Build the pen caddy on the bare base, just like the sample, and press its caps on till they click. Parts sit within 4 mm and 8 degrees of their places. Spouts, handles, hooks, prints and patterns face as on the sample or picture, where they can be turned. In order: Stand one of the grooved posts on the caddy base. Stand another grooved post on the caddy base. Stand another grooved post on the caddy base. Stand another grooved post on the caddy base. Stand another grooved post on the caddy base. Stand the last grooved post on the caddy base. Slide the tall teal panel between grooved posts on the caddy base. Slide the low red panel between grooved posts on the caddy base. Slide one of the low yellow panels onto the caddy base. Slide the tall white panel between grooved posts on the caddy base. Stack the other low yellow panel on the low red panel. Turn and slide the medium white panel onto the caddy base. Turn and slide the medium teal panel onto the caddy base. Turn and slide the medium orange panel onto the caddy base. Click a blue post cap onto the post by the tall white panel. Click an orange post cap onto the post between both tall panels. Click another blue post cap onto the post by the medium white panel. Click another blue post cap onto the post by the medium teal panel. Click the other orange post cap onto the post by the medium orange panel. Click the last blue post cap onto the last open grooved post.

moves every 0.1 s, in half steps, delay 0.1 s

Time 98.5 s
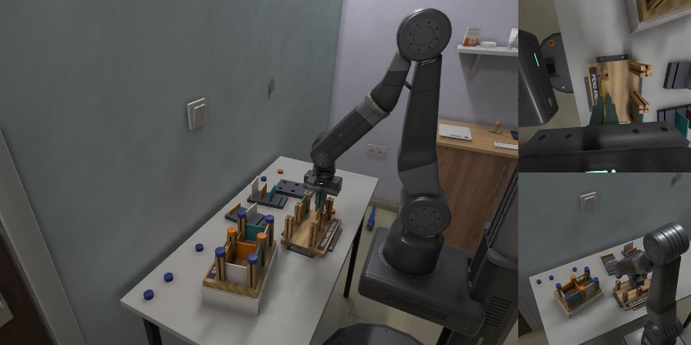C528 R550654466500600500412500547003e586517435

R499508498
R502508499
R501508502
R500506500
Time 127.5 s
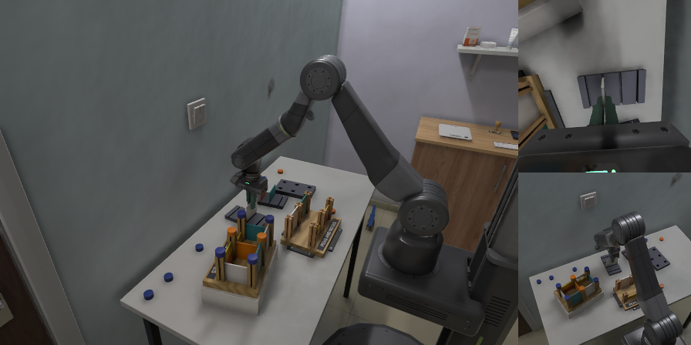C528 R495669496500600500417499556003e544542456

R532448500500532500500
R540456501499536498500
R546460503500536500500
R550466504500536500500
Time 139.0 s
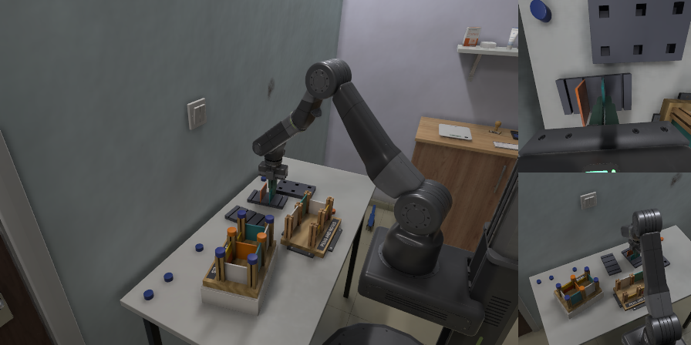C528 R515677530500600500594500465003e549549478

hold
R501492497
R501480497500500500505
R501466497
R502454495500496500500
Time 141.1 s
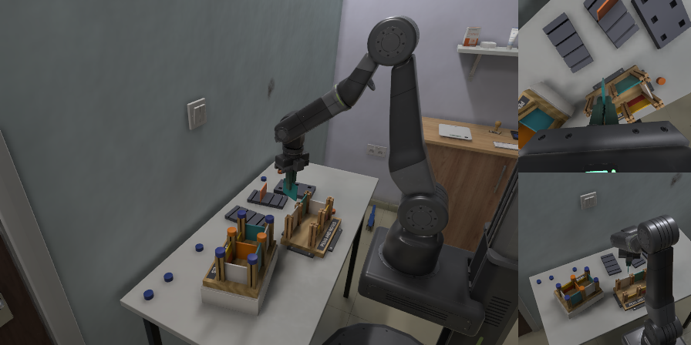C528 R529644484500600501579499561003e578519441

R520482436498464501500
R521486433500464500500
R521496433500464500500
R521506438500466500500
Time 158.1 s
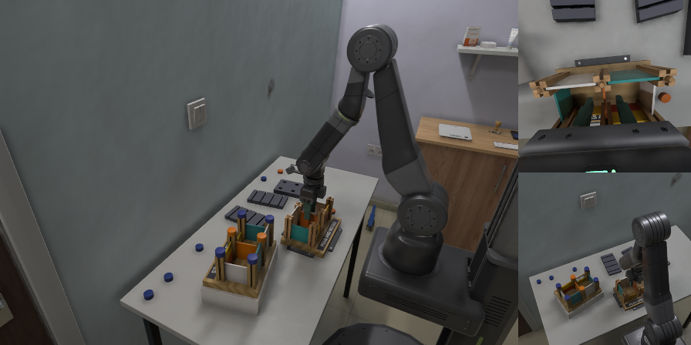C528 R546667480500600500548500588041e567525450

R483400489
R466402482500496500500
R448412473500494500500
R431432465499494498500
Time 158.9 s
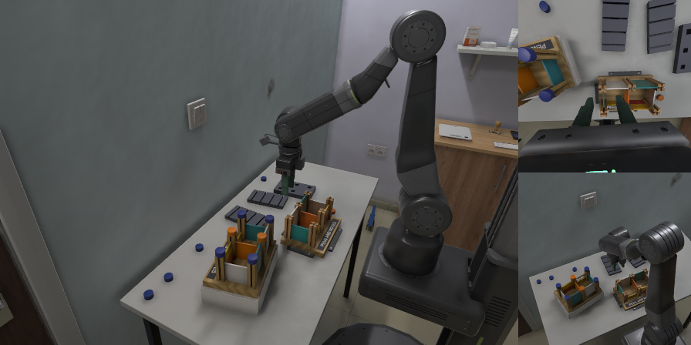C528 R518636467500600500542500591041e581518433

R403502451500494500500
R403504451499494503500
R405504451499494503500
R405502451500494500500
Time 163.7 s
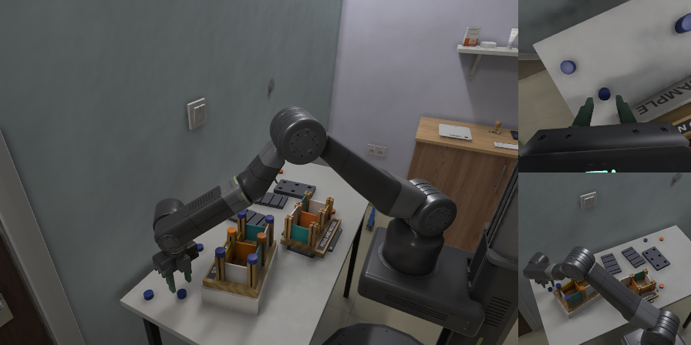C528 R446678408500600500569500573041e521564407

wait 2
R502508499
R502520499
R502530499
R502534499
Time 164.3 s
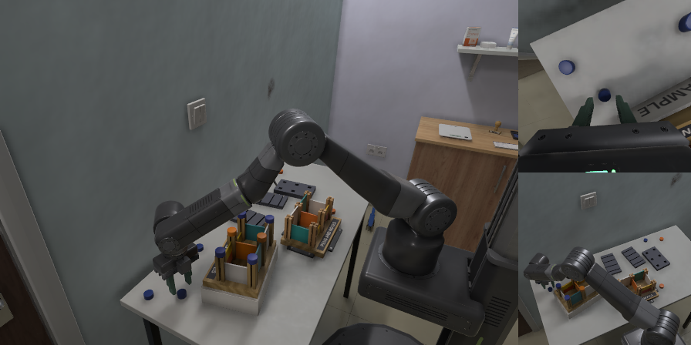C528 R446681408500600500569500573041e519566407

R503530501
R503518501
R503506501
hold
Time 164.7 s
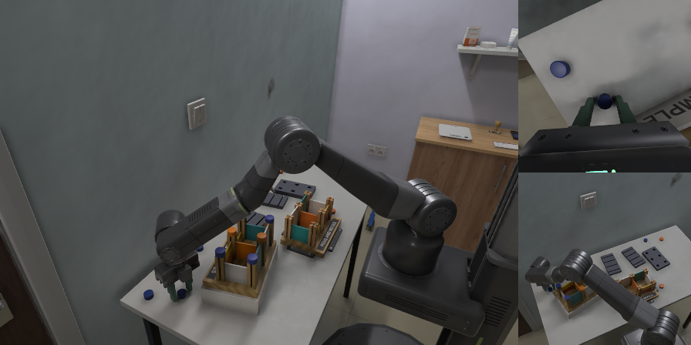C528 R446687408500600500569500573041e518569406

hold
R503498501500500500460
hold
hold
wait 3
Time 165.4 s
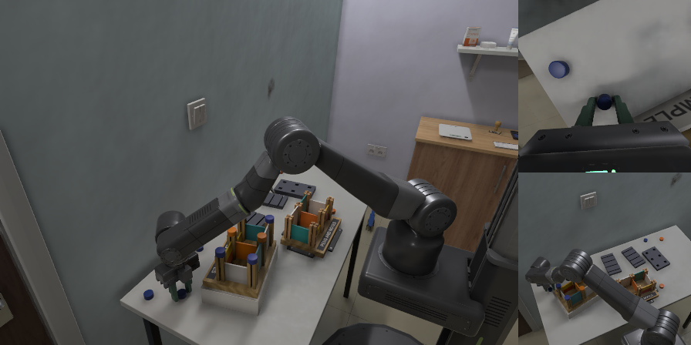C528 R446687408500600500569500573026e518569406

R502496499
R502486499
R503472501
R503448503
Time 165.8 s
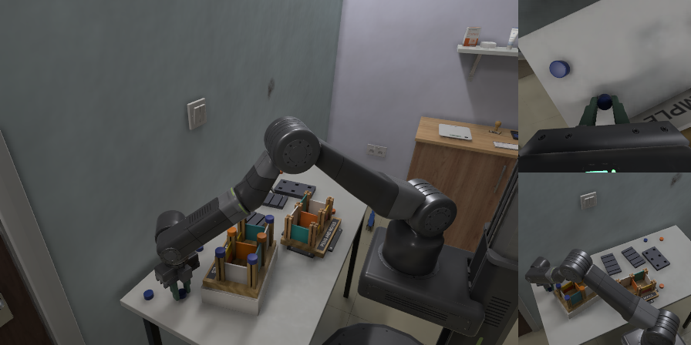C528 R446685408500600500569500573026e519567406

R505426502
R508406504
R513396508
R520394514
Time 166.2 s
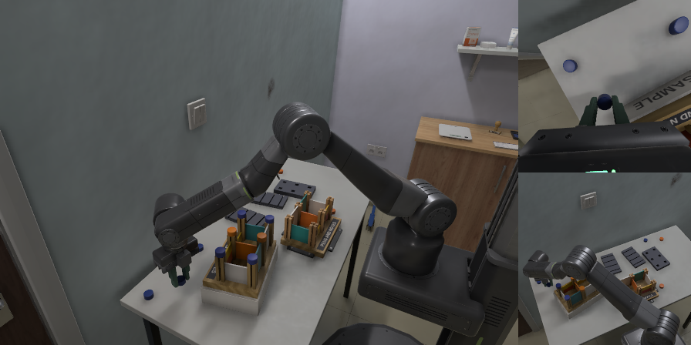C528 R447668409500600500569500573026e526556408

R527398518
R536404526
R548410534
R562428544
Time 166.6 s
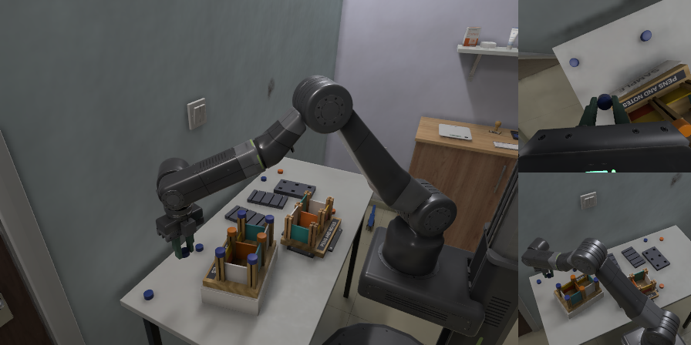C528 R454646413500600500569500573026e538542413

R573446553
R582468559
R585486564
R587496563
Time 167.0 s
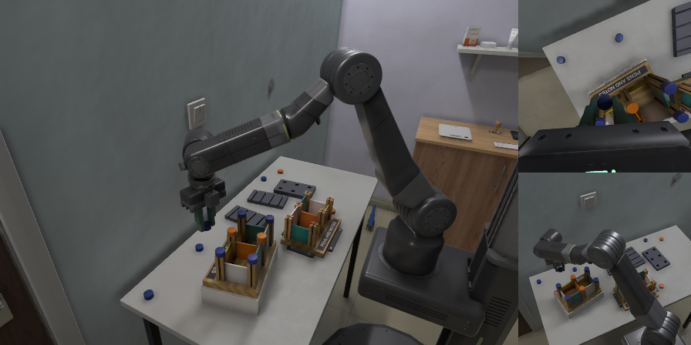C528 R470636425500600500569500573026e552531419

R587498563
R590498564
R590498564
R587498563
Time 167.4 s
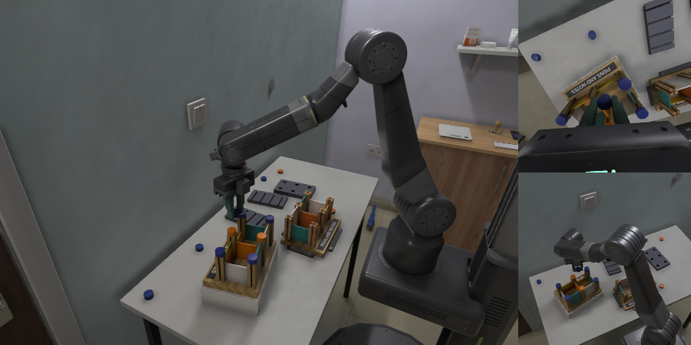C528 R489636439500600500569500573026e565523425

R587500563
R587502563
R587504563
R585514562
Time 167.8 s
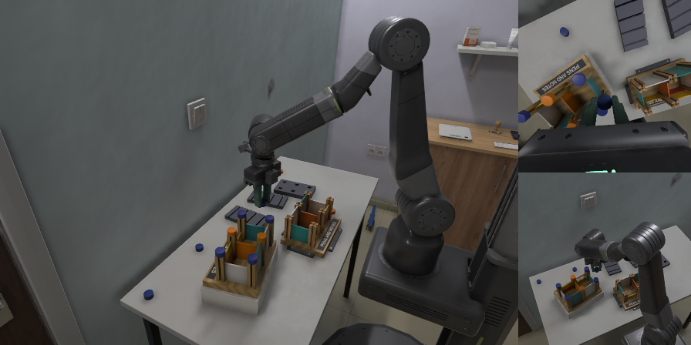C528 R508637453500600500569500573026e577519430

R581528557
R565546547
R548558534
R528556520
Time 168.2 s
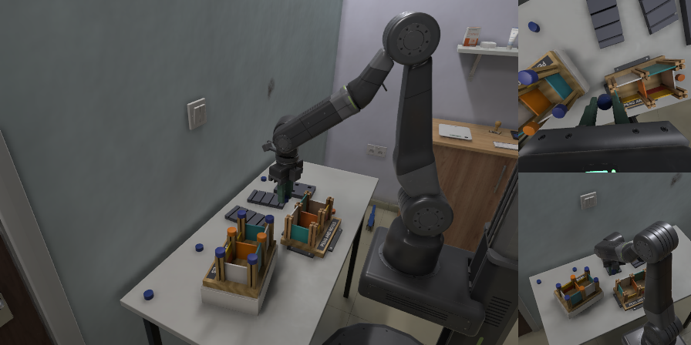C528 R523643464500600500569500573026e580518433

R511546509
R505534502
R502524499
R502512499
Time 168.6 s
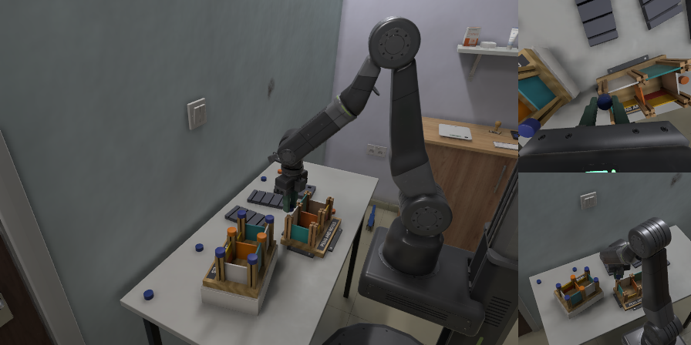C528 R526654467500600500569500573026e572521437

hold
hold
R500498500
hold
hold
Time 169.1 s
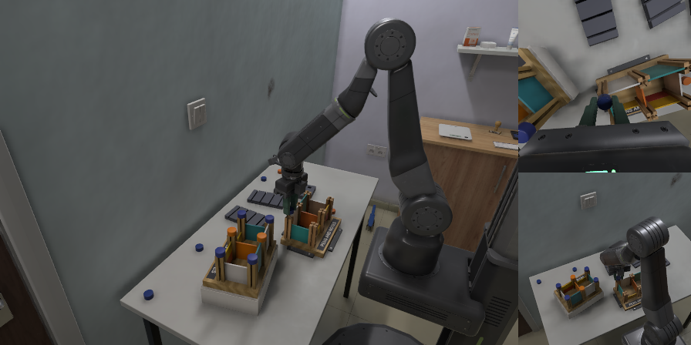C528 R526655467500600500569500573026e571521437

R499500498
hold
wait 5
R502506499
R502514499
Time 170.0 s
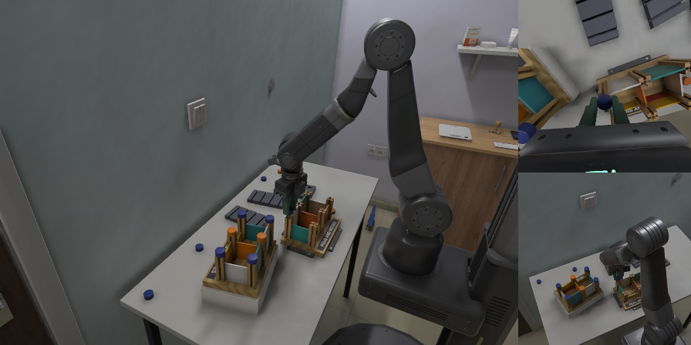C528 R526656467500600500569500573026e571522437

R502518499
R502518499
R502516499
R502512499
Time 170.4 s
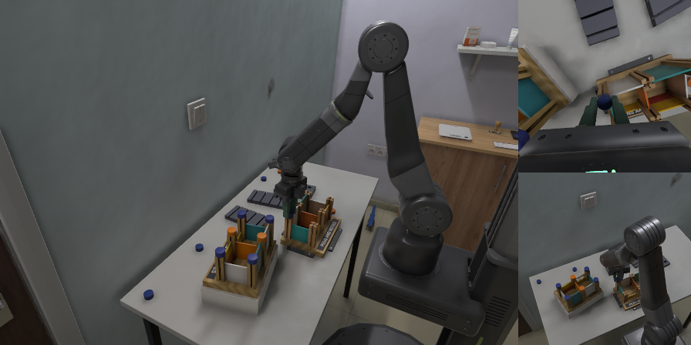C528 R526659467500600500569500573026e568523438

R502514499
R502518499
R502522499
R502526499
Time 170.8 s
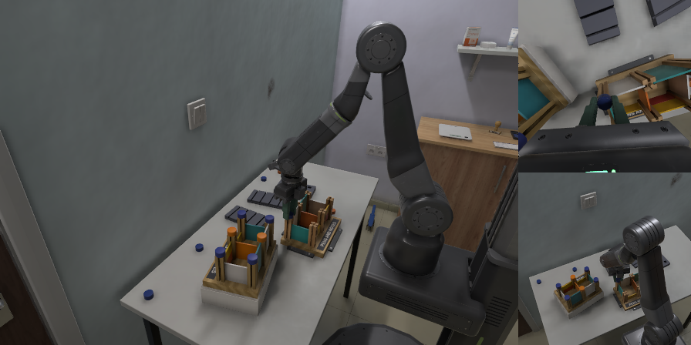C528 R526660466500600500569500573026e567523438

R500528500
R500526500
R502518499
R502508499
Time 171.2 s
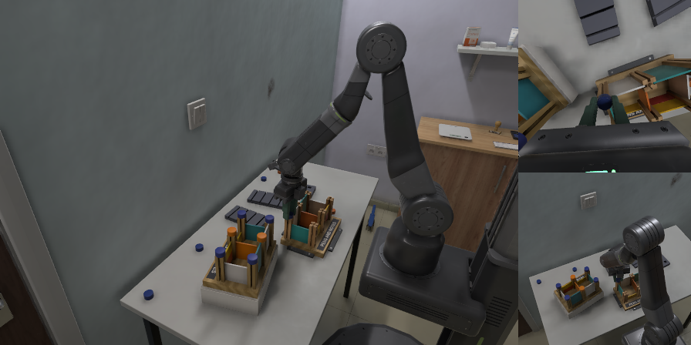C528 R526660466500600500569500573026e567523438

R502506499
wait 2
R502504499500500500515
R502500499
hold
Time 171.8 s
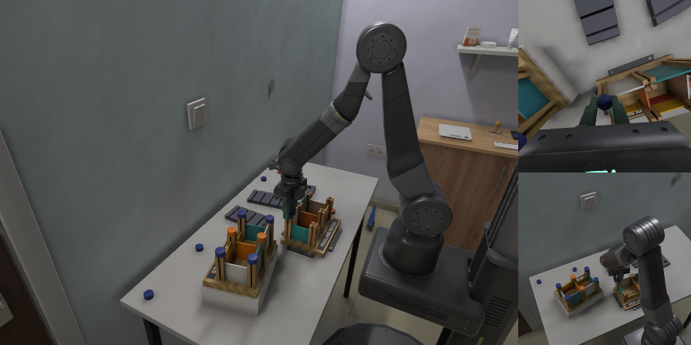C528 R526660466500600500569500573026e567523438

hold
hold
R500496500
R500486500
R501476504
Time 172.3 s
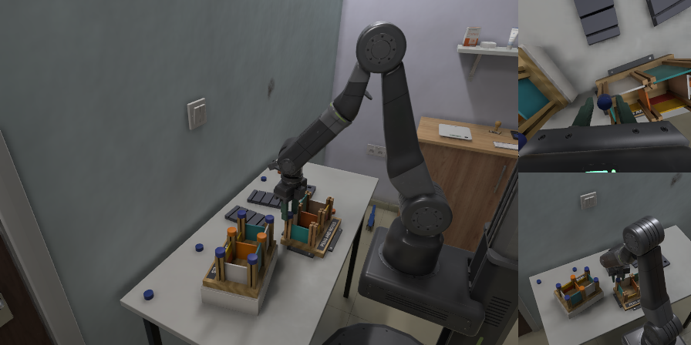C528 R526659466500600500569500573041e568523437

R502468518
R502468537
R501478565
R501492589
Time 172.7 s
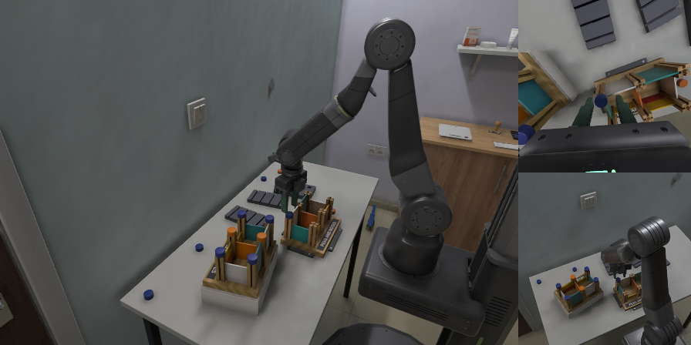C528 R526654471500600500569500573041e572521438

R501504599
R502512603
R502516603
R502516603
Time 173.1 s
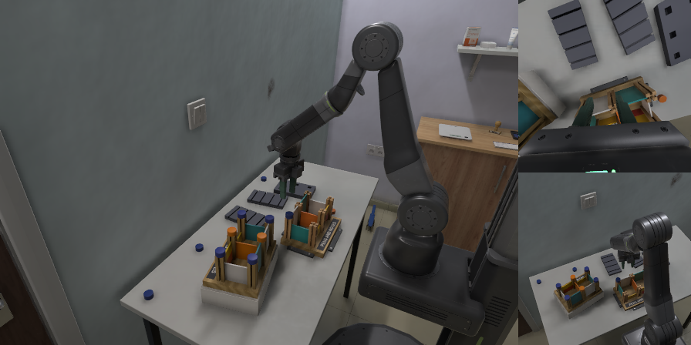C528 R526654495500600500569500573041e567526453

R501516601
R501518601
R502518603
R501516601
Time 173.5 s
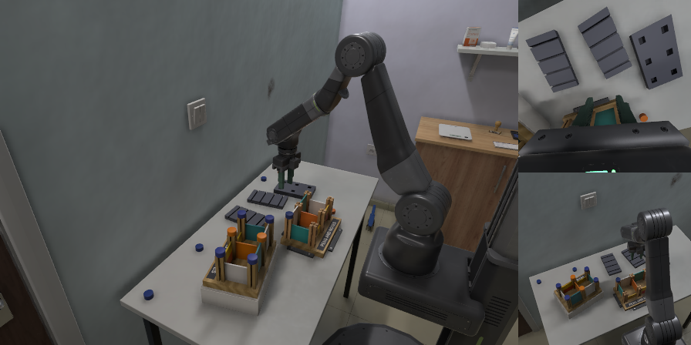C528 R526658518500600500569500573041e563534467

R501516601
R501516601
R501516601
R501516601
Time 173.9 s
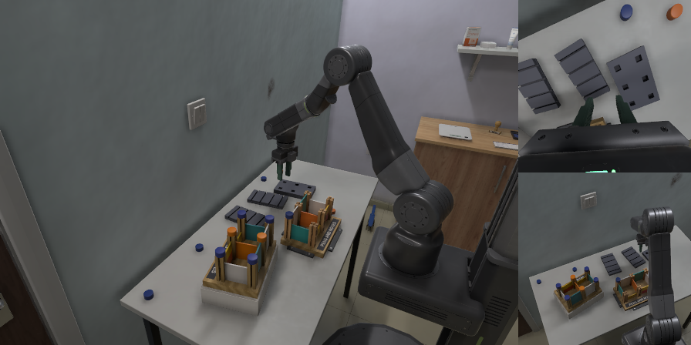C528 R526662541500600500569500573041e560544481

R501516601
R501516601
R501516599
R501518599
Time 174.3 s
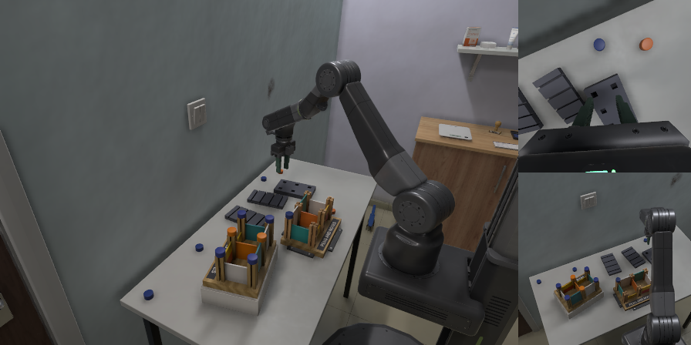C528 R527666564500600500569500573041e559557495

R501520599
R502520597
R500522587
R501524571
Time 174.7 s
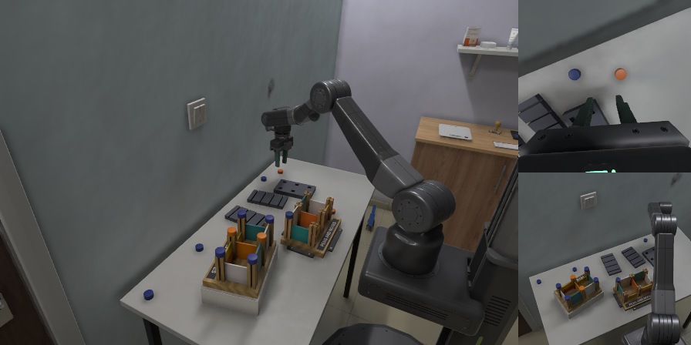C528 R527671586500600500569500573041e558576508

R501526546
R500524525
R499516509
R500508500
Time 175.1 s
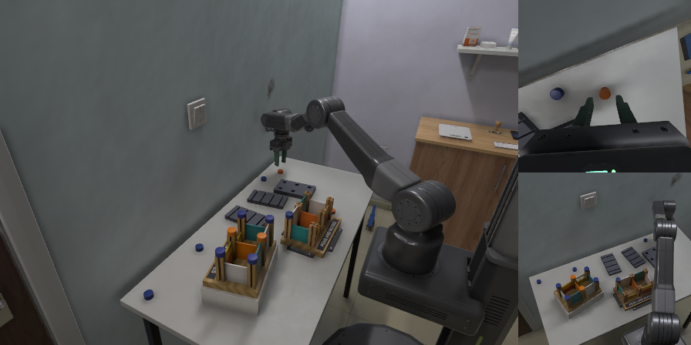C528 R527676595500600500569500573041e557586513

hold
hold
R499498498
hold
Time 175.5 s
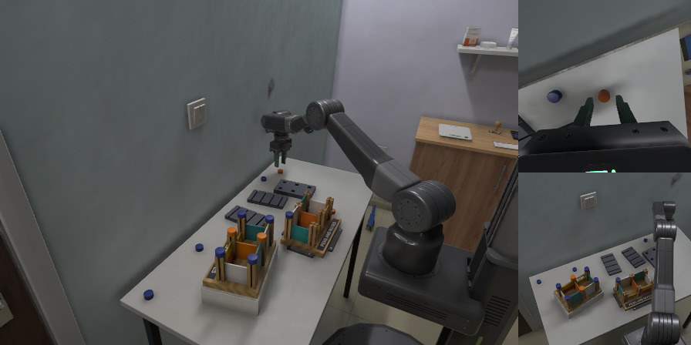C528 R527677595500600500569500573041e557587513

hold
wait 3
R502496495
hold
hold
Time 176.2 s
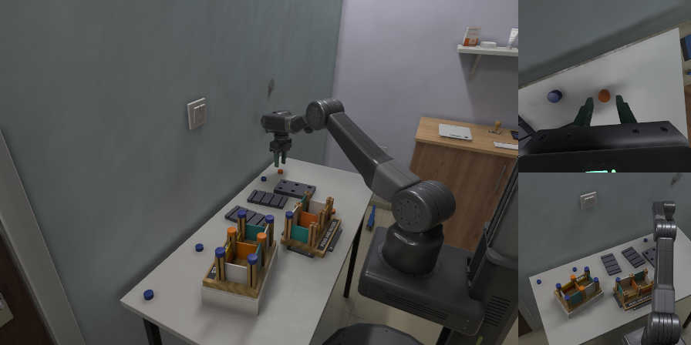C528 R527677595500600500569500573041e557587513

hold
R502508493
R505520490
R506530492
R502534495
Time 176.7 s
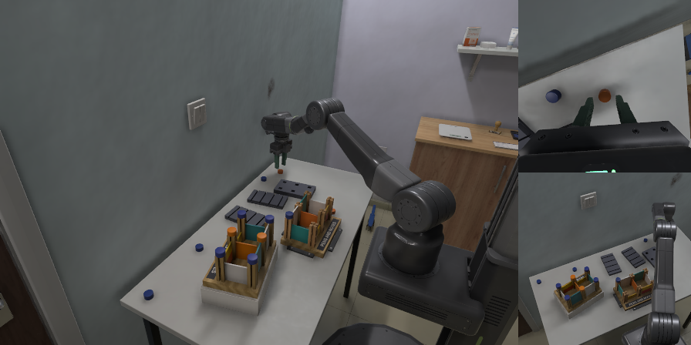C528 R527681594500600500569500573041e557587513

R501530497
R501522497
hold
R501500497
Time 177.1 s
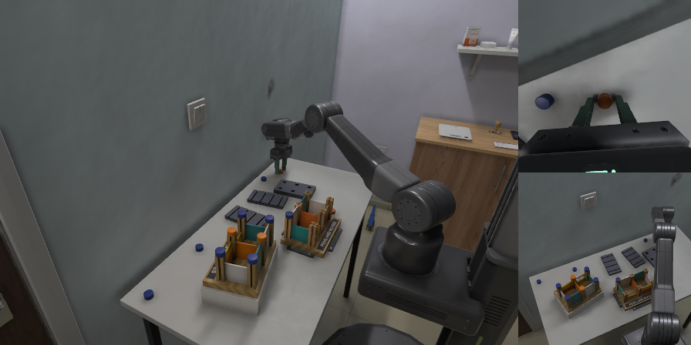C528 R527687594500600500569500573041e557590514

hold
hold
R501498497500500500460
hold
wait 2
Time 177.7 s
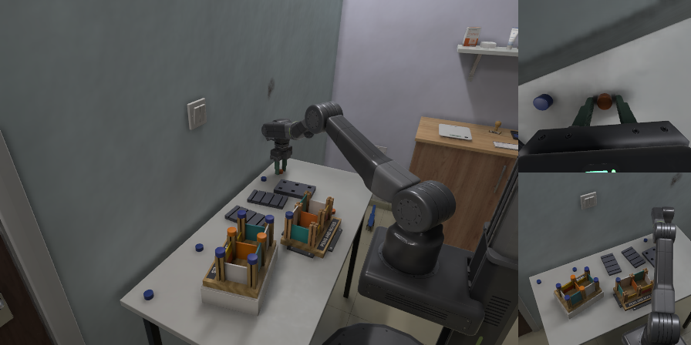C528 R528687594500600500569500573026e557590514

hold
hold
R501492496
R499482492
R502470476
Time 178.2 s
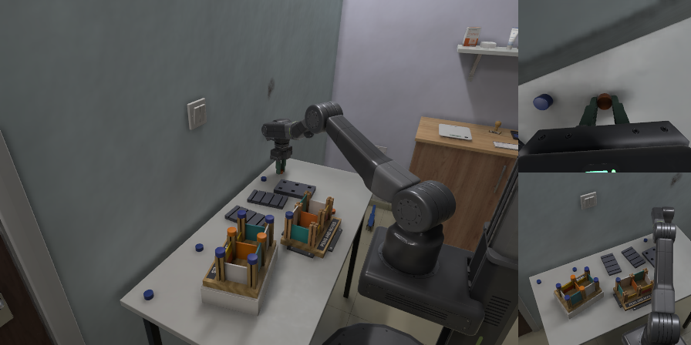C528 R528687594500600500569500573025e557590514

R505462454
R506460432
R508460413
R509462404
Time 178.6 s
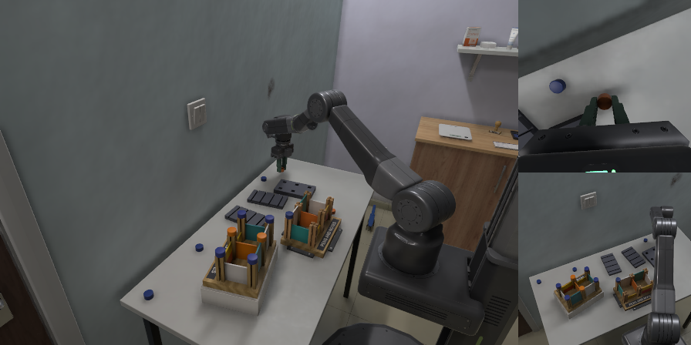C528 R528679582500600501569500573025e558570505

R508464400
R510466399
R509466397
R510468399
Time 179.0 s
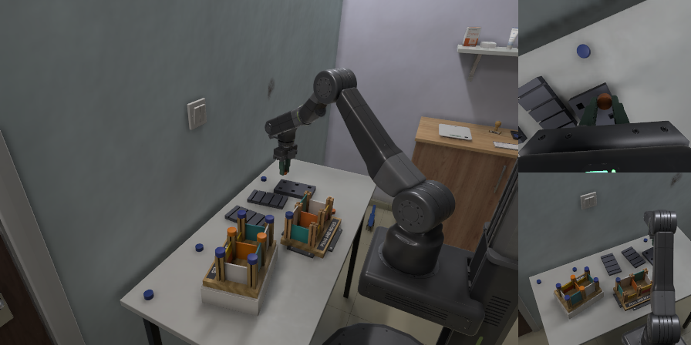C528 R530671560500600501569500573025e560552492

R508468400
R510468399
R510468399
R508468400
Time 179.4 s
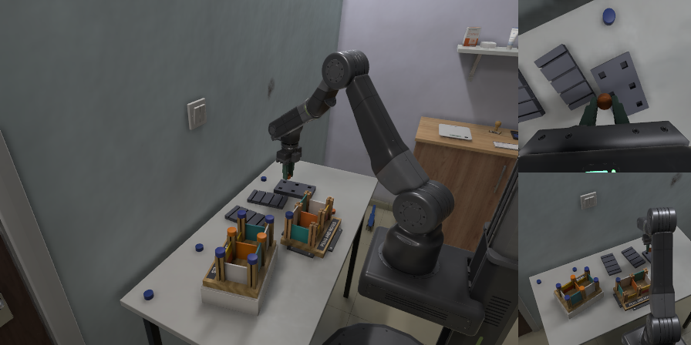C528 R532664538500600501569500573025e563539477

R508468400
R510470399
R510470399
R510470399
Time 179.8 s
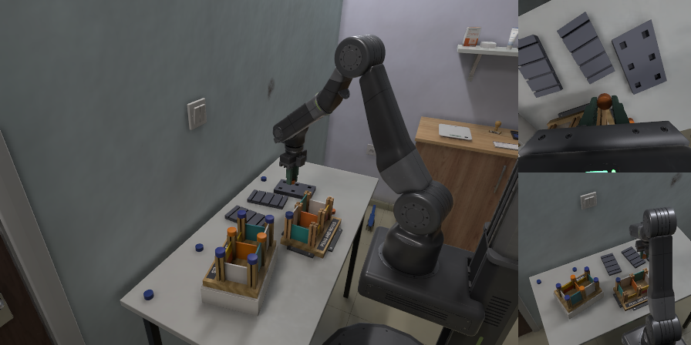C528 R534658516500600501569499573025e568529462

R510470399
R509474404
R507482411
R507492428
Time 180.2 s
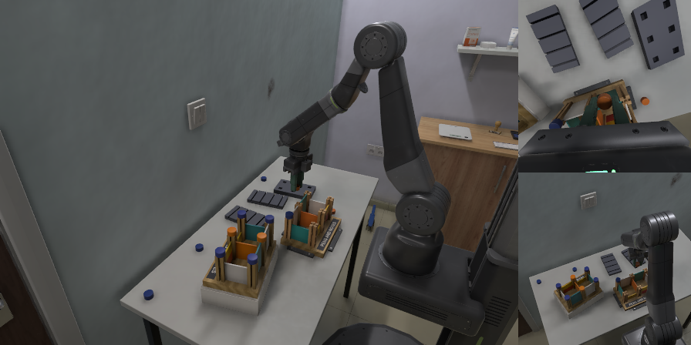C528 R535653497500600501569499573025e573523451

R506504449
R503514472
R502520489
R501516497
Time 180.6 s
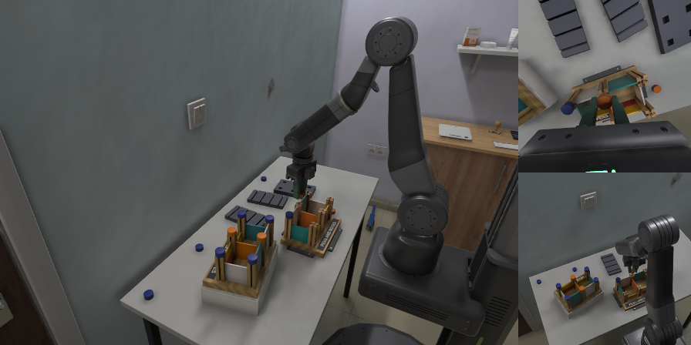C528 R536654485500600500569500573025e575521445

hold
hold
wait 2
R500500500
R501500502
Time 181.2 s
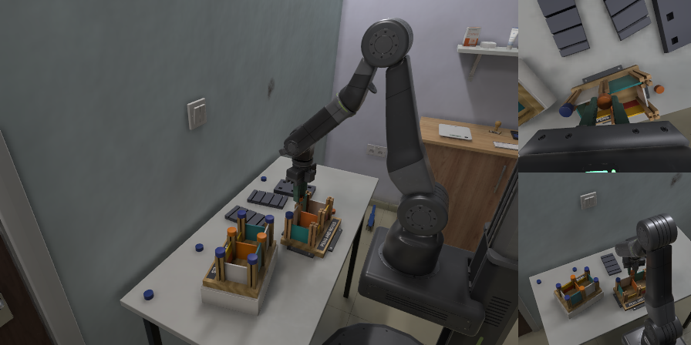C528 R536655485500600500569500573025e574522446

hold
hold
R502500499
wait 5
R502506499
R501514497
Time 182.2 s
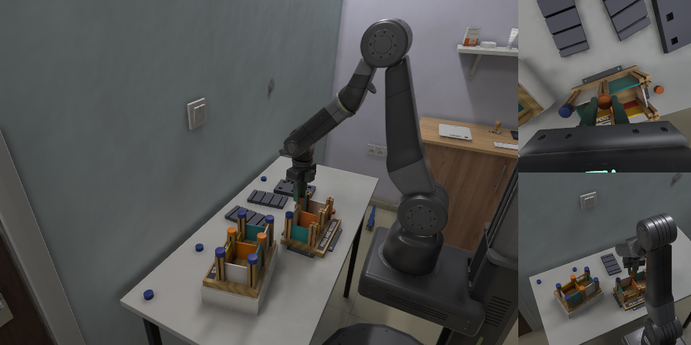C528 R536655486500600500569500573025e574522446

R501518497
R502516499
R502514499
R502512499
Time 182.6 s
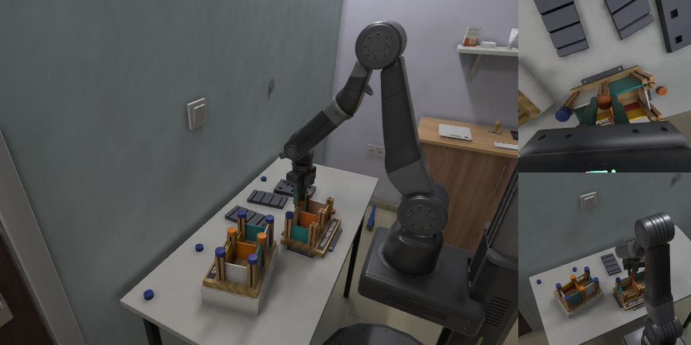C528 R537659486500600500569500573025e570524448

R502514499
R502516499
R500522500
R500526500
